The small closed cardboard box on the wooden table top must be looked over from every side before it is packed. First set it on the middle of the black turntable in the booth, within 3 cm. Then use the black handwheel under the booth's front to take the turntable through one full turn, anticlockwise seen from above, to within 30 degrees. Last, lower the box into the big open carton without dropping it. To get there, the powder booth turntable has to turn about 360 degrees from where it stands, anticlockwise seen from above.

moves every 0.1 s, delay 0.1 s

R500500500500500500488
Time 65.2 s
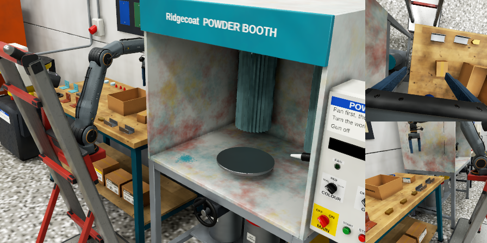C523 R449698871500600500432500573128e388628785

R499503502501500499500
R496509506502499498500
R492517511503498497500
R490525517505497495500
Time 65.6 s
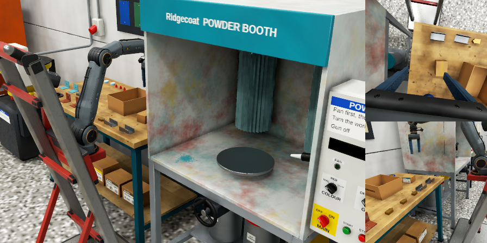C523 R448702874502600502431500572116e387627785

R487533521506497494500
R484538525507496493500
R483541527508496493500
R483541527509496493500
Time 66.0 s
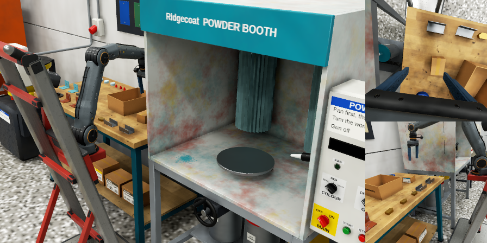C523 R442716882510599510427500569116e384626785

R484542526509496493500
R485543526508496493500
R488541523507496494500
R492537518505497496500
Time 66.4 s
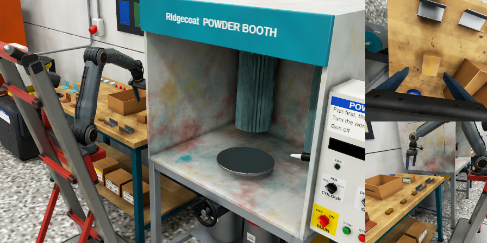C523 R436734893519596522424501565116e381627788

R497529512504499498500
R500521508502499499500
R501511504
hold
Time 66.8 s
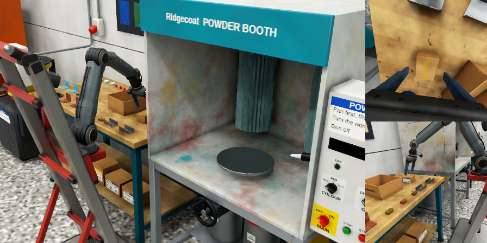C523 R435745898521594526422500563116e382629793

R500501500
hold
hold
R501504500
R502510501
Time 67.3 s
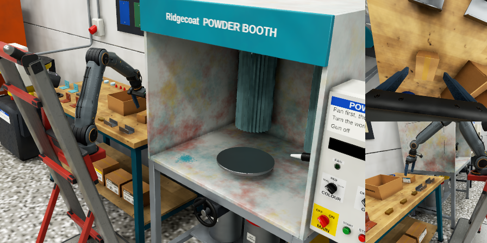C523 R435746898521594526422500563116e382630794

R503519503500501500500
R505527505
R505529506
R504525505501500500472
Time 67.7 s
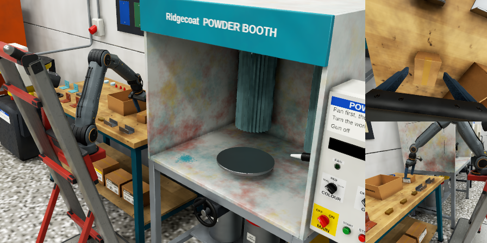C523 R436755900522594526423500563116e384632798

R503519504
R503515503
R502509502
R501503500
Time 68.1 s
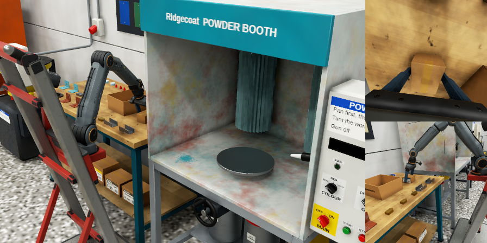C523 R438763901522594527423500563088e387636803

R500500500
R500500500500500500460
R500500500500500500460
R500500500500500500490
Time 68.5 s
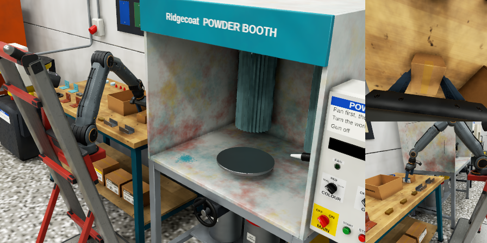C523 R438763901522594527423500563080e387636803

R500500500500500500490
R500500500500500500490
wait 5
R500496499e499496500
R499489499e499490499
R499479500e497483498
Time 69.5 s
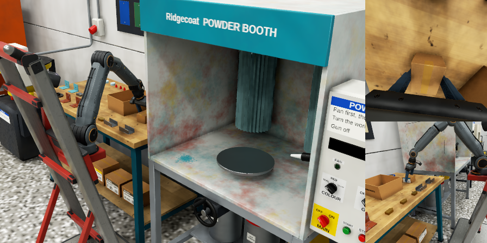C523 R438763901521594527423500563080e387635803

R499473500e496479497
R500468499e496477495
R500470500e496478496
R500475500e497480498
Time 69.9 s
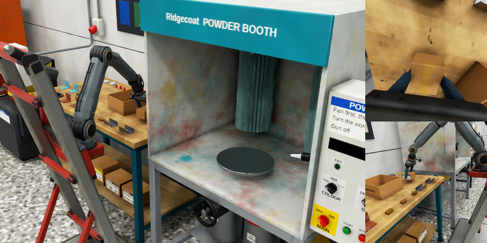C523 R437751901522594527423500563080e385625802

R500478500e498481499
R500477499e498481498
R500477500e497481498
R500477500e498481499
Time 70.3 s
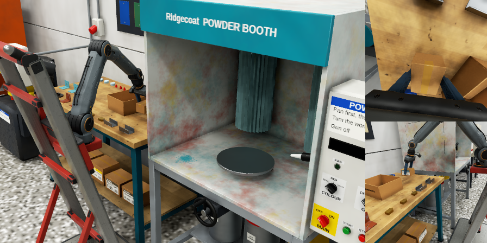C523 R437743901521594527423500563080e385619801

R500476500e498481499
R500479500e498482500
R501486501e500486502
hold
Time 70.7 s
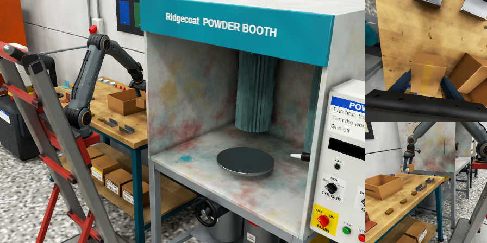C523 R437734901521594527423500563080e384611801

hold
hold
hold
hold
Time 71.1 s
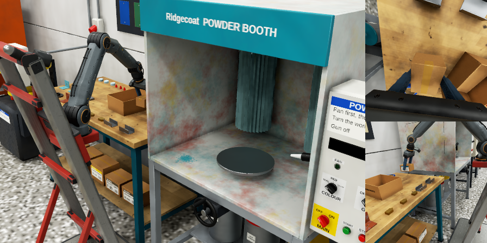C523 R438733901521594527423500563080e384609802

R498497492499501500500
R495496482498502501500
R492494469497504502500
R490493460496505503500
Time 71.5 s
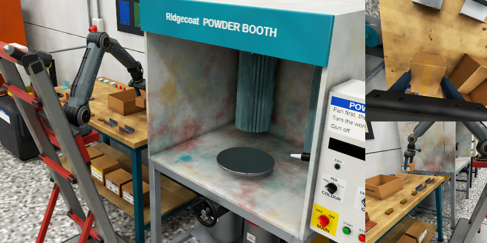C523 R436733896521595525424500565080e383606798

R487492451496506504500
R486492446495507504500
R486491443495507505500
R486491443495507505500
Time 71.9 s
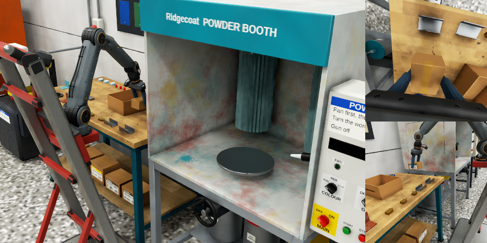C523 R432731878519597518429500571080e379601788

R487492443495508505500
R487492443495508505500
R488492443495507506500
R488492443495507505500
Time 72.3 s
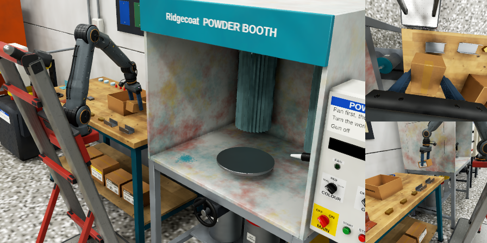C523 R426728854513599510438500578080e374594774

R489492443495507505500
R490492442496507505500
R492493442496507506500
R492493442496507506500
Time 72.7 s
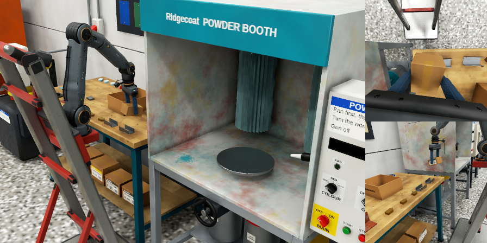C523 R421725830506600504446500584080e367590759

R493493442496507505500
R494493442497506504500
R497493443497506504500
R498494442497506504500
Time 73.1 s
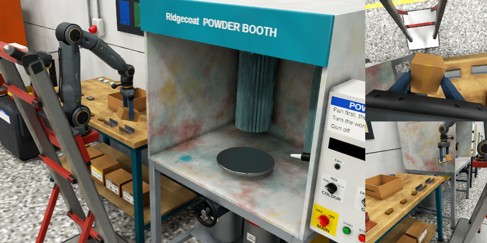C523 R418723806499600500454499589080e358589746

R500495442497506504500
R501495442497506503500
R504495442497506503500
R506495443498506502500
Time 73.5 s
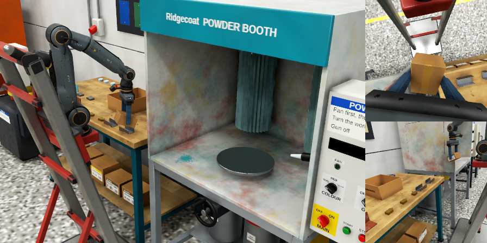C523 R418721778493600498464499593080e345590739

R509496443498506501500
R512497443498505500500
R517498445498505499500
R520498446499506498500
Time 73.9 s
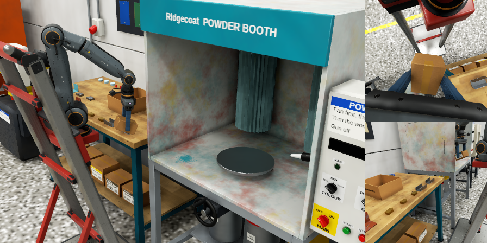C523 R422720755491600499471499596080e342590743

R525499448499506497500
R530500450499505497500
R535500454499505496500
R540501457499505495500
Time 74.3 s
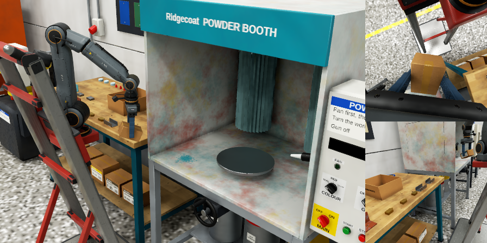C523 R431720736494600500478499598080e349589746

R544501461500505494500
R548502465500505494500
R551502470500505494500
R553502474500505493500
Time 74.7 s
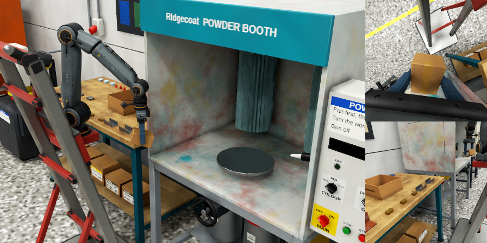C523 R449722720502600501486499599080e365589743

R555502477500505493500
R556501480500505493500
R558502484500504494500
R558501486500503494500
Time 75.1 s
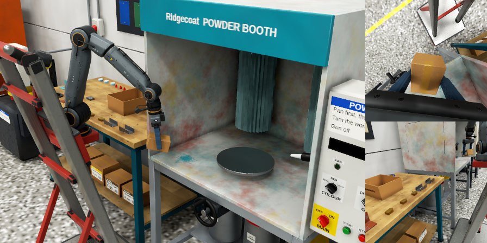C523 R472723710510599501493500600080e382592737

R559501489500503494500
R559500491500504494500
R559500494500504494500
R559500497500503494500
